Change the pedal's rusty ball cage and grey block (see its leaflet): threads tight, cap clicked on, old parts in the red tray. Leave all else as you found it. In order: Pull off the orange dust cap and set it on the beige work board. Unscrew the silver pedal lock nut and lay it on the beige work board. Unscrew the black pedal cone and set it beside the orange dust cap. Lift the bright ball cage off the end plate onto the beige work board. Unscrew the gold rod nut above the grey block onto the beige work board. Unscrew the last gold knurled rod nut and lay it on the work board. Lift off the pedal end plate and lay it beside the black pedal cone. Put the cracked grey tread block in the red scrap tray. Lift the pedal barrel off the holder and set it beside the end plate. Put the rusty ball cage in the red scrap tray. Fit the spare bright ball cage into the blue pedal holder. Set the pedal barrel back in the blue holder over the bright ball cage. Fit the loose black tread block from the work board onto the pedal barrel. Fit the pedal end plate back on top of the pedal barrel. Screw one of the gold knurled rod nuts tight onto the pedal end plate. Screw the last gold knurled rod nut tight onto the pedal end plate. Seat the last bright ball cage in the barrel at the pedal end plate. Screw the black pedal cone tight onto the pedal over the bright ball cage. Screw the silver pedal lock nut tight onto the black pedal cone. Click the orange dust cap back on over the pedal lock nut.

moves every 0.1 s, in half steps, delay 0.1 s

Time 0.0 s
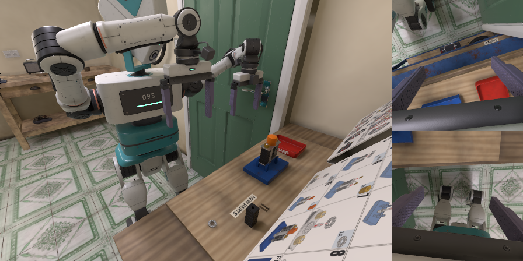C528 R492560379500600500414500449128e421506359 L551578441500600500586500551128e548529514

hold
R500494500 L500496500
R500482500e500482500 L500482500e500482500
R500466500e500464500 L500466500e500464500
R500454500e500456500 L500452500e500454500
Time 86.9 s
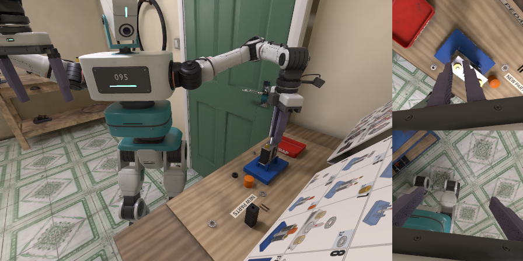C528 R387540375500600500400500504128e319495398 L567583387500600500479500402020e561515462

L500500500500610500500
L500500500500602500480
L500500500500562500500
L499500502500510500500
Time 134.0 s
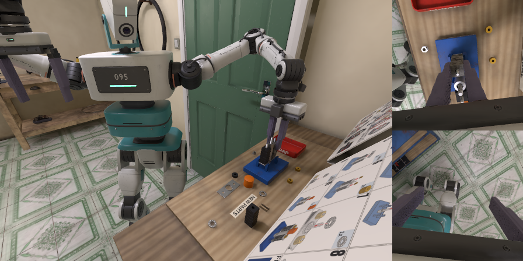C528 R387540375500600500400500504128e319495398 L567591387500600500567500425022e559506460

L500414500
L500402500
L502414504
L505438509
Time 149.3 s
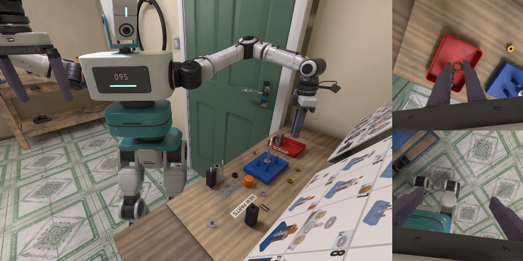C528 R387540375500600500400500504128e319495398 L598596412500600501476501403021e556514472

L500566500
L500572500
L500558500
L500536500498500499510
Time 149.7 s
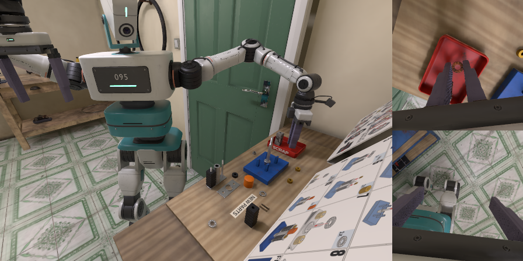C528 R387540375500600500400500504128e319495398 L598610412500600501476501403021e558517470

L500516500498500499508
hold
L500500500
hold
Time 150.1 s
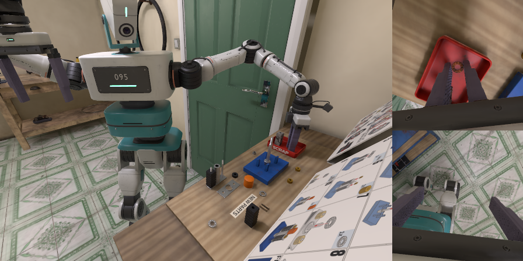C528 R387540375500600500400500504128e319495398 L598612412501600500476500403030e558517470

hold
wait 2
L500472500
L500440500
L499412502500498500500
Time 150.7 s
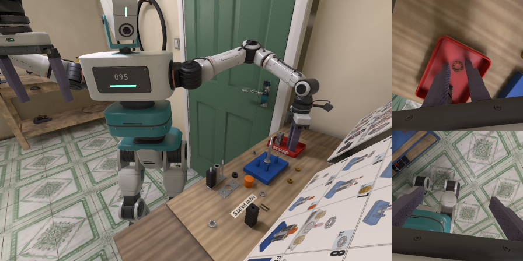C528 R387540375500600500400500504128e319495398 L598608412501600500476500403029e557516471

L498398499500496503500
L494392495500494503500
L489396488500492500500
L480418481500490500500
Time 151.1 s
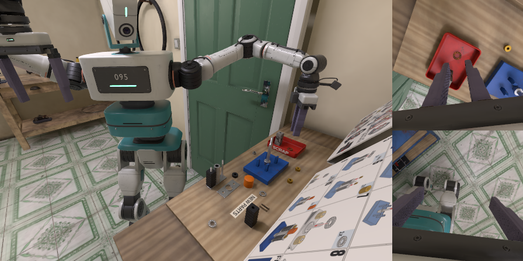C528 R387540375500600500400500504128e319495398 L597586411500600500479500402029e554510473

L466444469502488501500
L449474451502488501500
L435492437500490500500
L424500428499490502500
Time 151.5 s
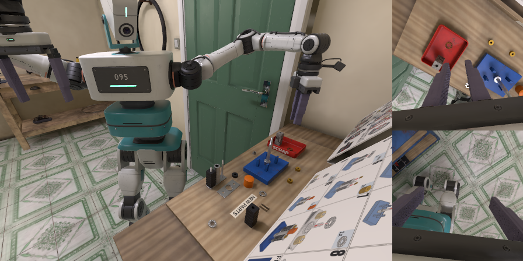C528 R387540375500600500400500504128e319495398 L588575403501600500487500401029e555508469

L420500424499490502500
L418502423500490500500
L420502424500490500500
L421500423499490502500
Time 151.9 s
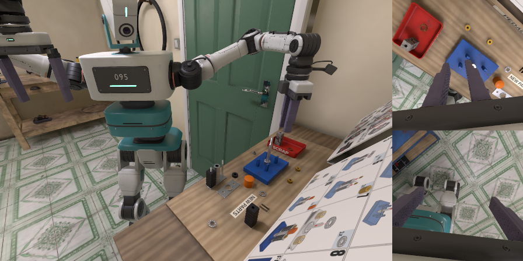C528 R387540375500600500400500504128e319495398 L571575387501600501495501400029e560508459

L421500423499488502500
L420506424499488502500
L421512426499490502500
L427520431499490502500
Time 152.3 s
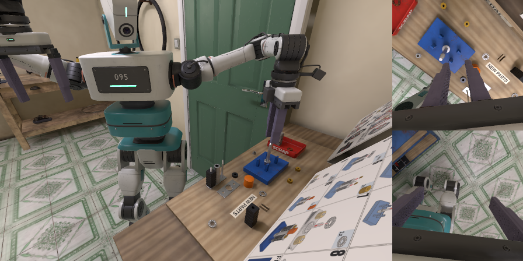C528 R387540375500600500400500504128e319495398 L553576370501600500503500400029e567517441

L434526436499490502500
L434534436499490502500
L431542433500490500500e481628387
L426546430500490500500e469576398
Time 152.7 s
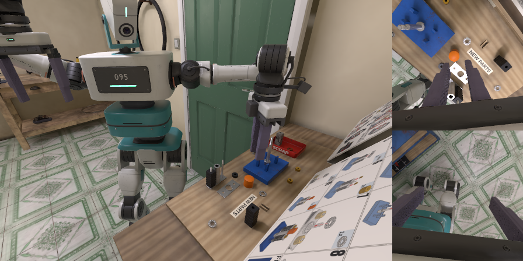C528 R387540375500600500400500504128e319495398 L538582356500600500511500401029e566543417

L423546430500490500500e467540411
L425550431500490500500e465524420
L427550431497490500500e466512431
L429552432497490500500e460512432
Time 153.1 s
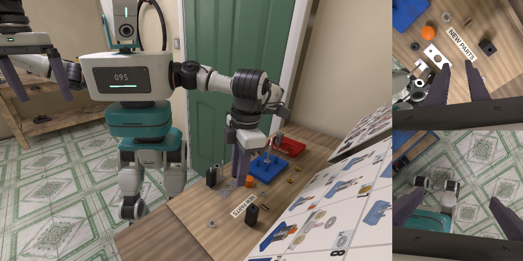C528 R387540375500600500400500504128e319495398 L522593340500600501519501402029e558550398

L431554433499490502500
L443556446499490502500
L462554467499492502500
L483540483499494502500
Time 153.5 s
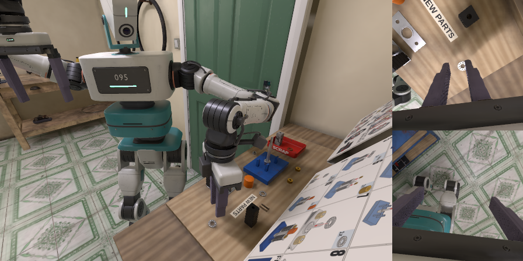C528 R387540375500600500400500504128e319495398 L509604328500600501526501403029e549555387

hold
L500504500
hold
hold
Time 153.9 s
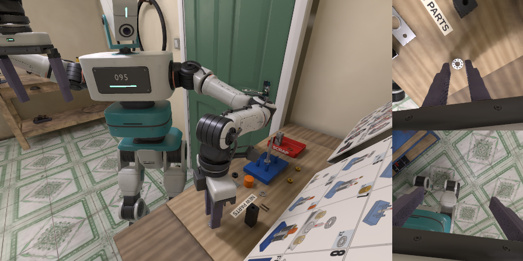C528 R387540375500600500400500504128e319495398 L507608326500600500528500404029e549556387

L500506500
L500518500
L500524500
L498520499
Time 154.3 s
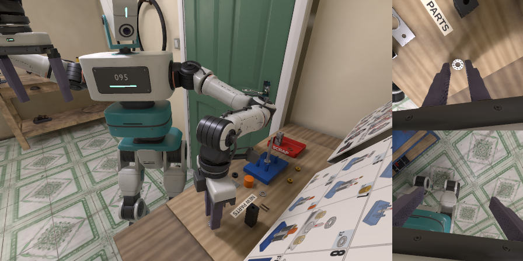C528 R387540375500600500400500504128e319495398 L507611326500600500528500404029e549557388

L500514500498500499500
L500506500
hold
L500498500500500500470
